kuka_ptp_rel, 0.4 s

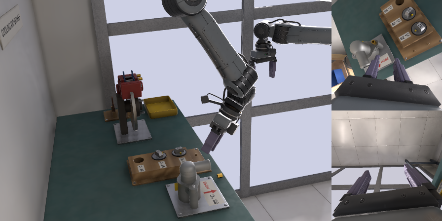R joints 7 -6 -38 88 2 -98 37, 391 31 180, 0 0 -100, 0 100 0, 94. L joints -28 77 -74 115 42 -61 -85, 29 495 129, 13 50 -86, 65 -70 -31, 40. Torso joints 639. Base. Camera -894 980 715, 86 -32 -40, -38 -92 -7

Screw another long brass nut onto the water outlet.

R: PTP_REL {A1 0.04, A2 -0.09, A3 -0.05, A4 -0.04, A5 0.02, A6 -0.03, A7 0.05}
L: PTP_REL {A1 -3.95, A2 -22.00, A3 6.38, A4 -11.82, A5 35.09, A6 -0.35, A7 -18.65}
L: GRIP(44.5)
